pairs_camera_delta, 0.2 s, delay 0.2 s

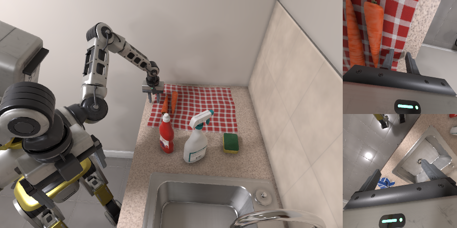R -197 139 438, 0 70 72, 68 -52 51, 110. L -96 -77 1183, 0 70 72, -100 -6 6, 31. Base. Camera 822, 0 -70 -72

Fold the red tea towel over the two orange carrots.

R: position x=+0 y=+0 z=+0 | L: position x=+1 y=+10 z=+11 rotation rx=+0.1 ry=+0.0 rz=+0.1 grip=-11 | base forward=+0 left=+0 turn_left=+0.0
